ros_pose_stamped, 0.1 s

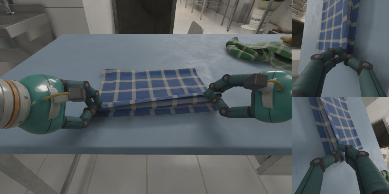R 453 -160 839, 68 48 -55, 70 -21 68, 0, tips 0 -1 144, 12 1 146, -12 3 147. L 430 119 835, 70 -33 -64, -70 -12 -70, 0, tips 0 5 144, 12 -2 146, -12 0 145. Base. Head 0 40. Camera 193 0 1054, 76 0 -64, 0 -100 0
right_pose: {position: {x: 0.4534, y: -0.1598, z: 0.8387}, orientation: {x: 0.625, y: 0.621, z: 0.465, w: 0.081}}
right_gripper: {position: 0.0000}
right_thumb: {thumb_x: 0.0000, thumb_y: -0.0010, thumb_z: 0.1439}
right_index: {index_x: 0.0115, index_y: 0.0012, index_z: 0.1465}
right_middle: {middle_x: -0.0115, middle_y: 0.0027, middle_z: 0.1468}
left_pose: {position: {x: 0.4299, y: 0.1186, z: 0.8351}, orientation: {x: -0.635, y: 0.646, z: -0.397, w: 0.148}}
left_gripper: {position: 0.0000}
left_thumb: {thumb_x: 0.0000, thumb_y: 0.0048, thumb_z: 0.1441}
left_index: {index_x: 0.0115, index_y: -0.0023, index_z: 0.1461}
left_middle: {middle_x: -0.0115, middle_y: 0.0005, middle_z: 0.1451}
base: {forward: 0.0000, left: 0.0000, turn_left: 0.000}
head: {pan: -0.002, tilt: 0.700}

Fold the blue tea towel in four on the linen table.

right_pose: {position: {x: 0.4540, y: -0.1632, z: 0.8362}, orientation: {x: 0.627, y: 0.621, z: 0.462, w: 0.084}}
right_thumb: {thumb_x: 0.0000, thumb_y: 0.0209, thumb_z: 0.1298}
right_index: {index_x: 0.0115, index_y: -0.0175, index_z: 0.1358}
right_middle: {middle_x: -0.0115, middle_y: -0.0168, middle_z: 0.1360}
left_pose: {position: {x: 0.4298, y: 0.1218, z: 0.8326}, orientation: {x: -0.636, y: 0.646, z: -0.394, w: 0.151}}
left_thumb: {thumb_x: 0.0000, thumb_y: -0.0169, thumb_z: 0.1308}
left_index: {index_x: 0.0115, index_y: 0.0164, index_z: 0.1363}
left_middle: {middle_x: -0.0115, middle_y: 0.0165, middle_z: 0.1362}
base: {forward: 0.0000, left: -0.0001, turn_left: 0.000}
